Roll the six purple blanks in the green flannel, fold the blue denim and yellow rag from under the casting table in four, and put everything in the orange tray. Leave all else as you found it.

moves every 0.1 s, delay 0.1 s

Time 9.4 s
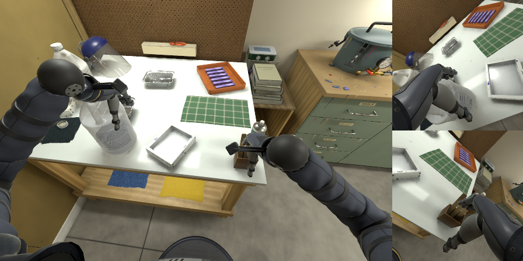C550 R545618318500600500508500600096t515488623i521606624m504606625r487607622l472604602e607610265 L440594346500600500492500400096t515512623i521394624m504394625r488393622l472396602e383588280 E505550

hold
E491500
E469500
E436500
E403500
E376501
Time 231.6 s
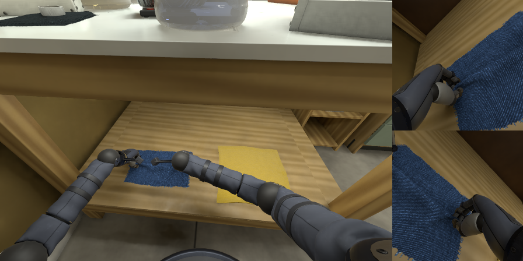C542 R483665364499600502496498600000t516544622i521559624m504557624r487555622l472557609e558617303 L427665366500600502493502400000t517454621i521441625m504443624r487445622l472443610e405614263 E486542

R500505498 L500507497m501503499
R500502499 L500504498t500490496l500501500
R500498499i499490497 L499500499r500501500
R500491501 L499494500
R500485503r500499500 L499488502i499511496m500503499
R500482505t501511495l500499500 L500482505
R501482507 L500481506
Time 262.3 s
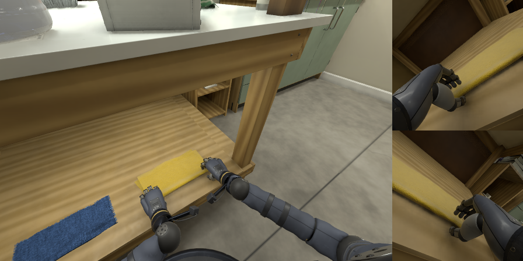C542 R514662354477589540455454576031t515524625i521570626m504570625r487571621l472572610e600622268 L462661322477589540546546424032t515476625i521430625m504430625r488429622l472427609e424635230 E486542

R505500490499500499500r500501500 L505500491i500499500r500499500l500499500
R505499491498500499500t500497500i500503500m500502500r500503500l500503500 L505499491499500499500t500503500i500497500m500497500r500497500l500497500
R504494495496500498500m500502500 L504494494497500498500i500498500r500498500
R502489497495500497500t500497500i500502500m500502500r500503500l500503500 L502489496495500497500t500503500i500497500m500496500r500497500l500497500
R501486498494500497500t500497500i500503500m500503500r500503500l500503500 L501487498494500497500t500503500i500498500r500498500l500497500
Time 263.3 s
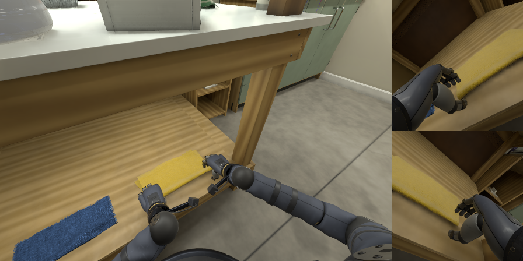C542 R515652351487597523450474583047t515516625i521578626m504578626r487578621l472580610e604614280 L464651319487597523550526417047t515484625i521422625m504422625r488422622l472419609e427636234 E486542

R495484509492500496500t500495500i500504500m500504500r500505500l500505500 L495484509492500496500t500505500i500496500m500496500r500496500l500496500e502497519
R495485508492500496500 L496485508492500496500i500497500r500497500
R497490505495500497500 L497491505495500497500
Lt500501500
R500500500
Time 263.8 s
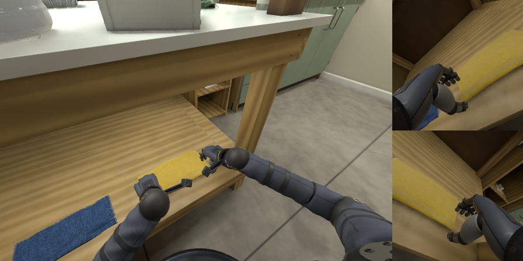C542 R514646354493599512449486585055t515511625i521582626m504582626r487583621l472585610e600611289 L462646322493599512551514415055t515489625i521418625m504418625r487418622l472415609e428634241 E486542

hold
R499500500 L499500500
R498500500500497500500 L495499498500502500500
R496499501500494500500t500499500i500502500m500502500r500501500l501501500 L489497496499505500500t500501500i500498500m500498500r500498500l500499500
R494498502499491499500e501491510 L482496494499508500500
R492498502499489499500t500498500i500503500m500503500r500503500l500502500 L478496492499511500500t500502500i500497500m500497500r500497500l500498500
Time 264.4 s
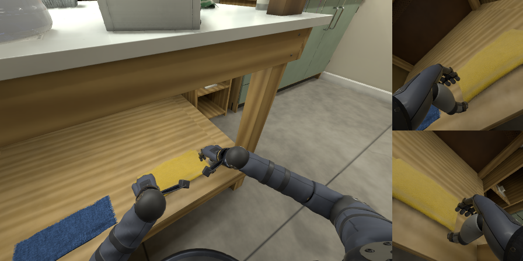C542 R512646354492599512444486582056t515511625i521582626m504583626r487583621l472586610e600609291 L459645321494599512546513412057t515489625i521417625m504417625r487417622l472415609e422633238 E486542

R490498502499486499500r500502500 L473496490498513500500t500502500
R489499502499484499500t500497500i500503500m501503500r500503500l500503500 L470496490498515500500t500503500i500497500m500497500r500497500l501499500
R488498503499484499500 L469496490498515500500e455481479
R488498502499484499500t500496500i500503500m500503500r500503500l500502499 L470497489498515500500t500503500i500497500m500497500r500497500l501499500e455477478
R489499502499483498500 L470497489498515499500
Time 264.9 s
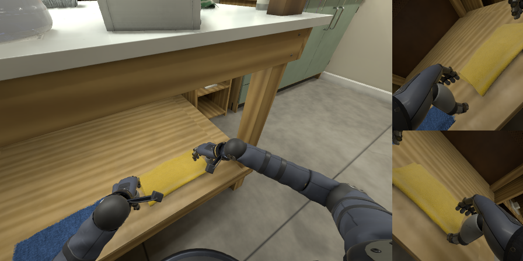C542 R507645355492599508424489564063t515508625i521586626m504586626r487587621l473588609e598605298 L444643316496599510523511403063t515492625i521414626m504414625r487413622l473413609e401625227 E486542

R489499502499483498500t500497500i500503500m500503500r500503500l500504499 L470498489498515499500t500503500i500497500m500497500r500497500l500498500
R489499502499484499500 L470499489498515500500
R488500501499484499500t500497500i500503500m500503500r500503500l499506498 L470499489499515500500t500504500i500497500m500497500r500497500l500497499
R488500501499484499500 L470499489498514499500l499497499
R489500501499484499500t500497500i500502500m500502500r500502500 L470500489498514499500m500498500r500498500l499496499
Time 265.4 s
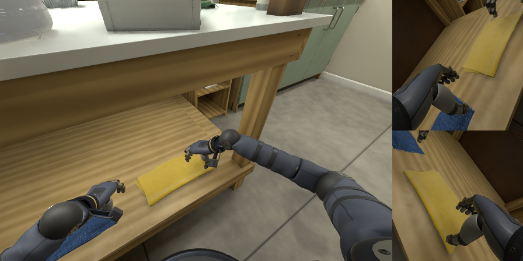C542 R500645356494600504408493538071t515504625i521590626m504590626r487590621l473591609e593602305 L428642309499600508495507400071t515496625i521410626m504410625r487409622l473410609e381607215 E486542

R488500501499484499500 L471500489498515500500
R487500501500484499500l500502499 L473500490499515500500
R486500501500483499500 L474501490499515500500
R485501501500483499500 L475502491499514500500
R485502501500484499500 L476503491499514500500
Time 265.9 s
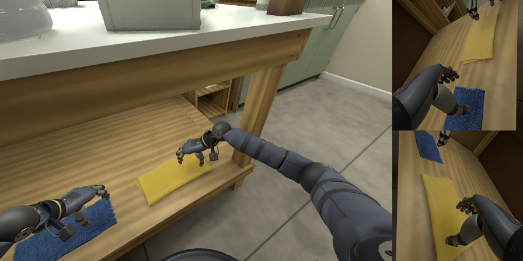C542 R494645356495600501400495508074t515502625i521591626m504591625r487592621l473591609e583601311 L414642304501600505468505406074t515498625i521409626m504409625r487408622l472407608e369585207 E486542

R485502500500484499500 L476504491499515501500
R485502500501484499500 L476504491499515501500
R485503500501484499500 L476505491499514500500
R485504500500484499500 L476506491499514500500
R485504499500484499500 L476507491499515501500
